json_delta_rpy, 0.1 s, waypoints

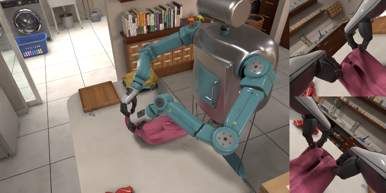R 539 -55 125, 7 16 -98, 96 24 11, 0, tips 16 42 123, 22 58 125, 4 55 124. L 538 59 125, 7 -16 -98, -97 24 -10, 0, tips 16 -42 123, 21 -56 125, 4 -57 125. Base. Camera 716 799 899, -23 -76 -61, -94 34 -7

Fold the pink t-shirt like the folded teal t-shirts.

{"right": {"position": {"x": -20.0, "y": 0.2, "z": 19.0}, "rotation": {"roll": 0.2, "pitch": 2.2, "yaw": -0.4}, "thumb": {"thumb_x": 0.4, "thumb_y": 8.3, "thumb_z": -3.4}, "index": {"index_x": -0.8, "index_y": -9.3, "index_z": -3.6}, "middle": {"middle_x": 0.3, "middle_y": -1.8, "middle_z": -1.0}}, "left": {"position": {"x": -19.6, "y": 1.0, "z": 18.8}, "rotation": {"roll": 0.5, "pitch": -2.8, "yaw": -0.4}, "thumb": {"thumb_x": 0.8, "thumb_y": -11.2, "thumb_z": -4.2}, "index": {"index_x": -0.6, "index_y": 8.1, "index_z": -3.1}, "middle": {"middle_x": 1.0, "middle_y": 5.0, "middle_z": -2.5}}, "base": {"forward": -0.6, "left": 0.3, "turn_left": 0.0}}
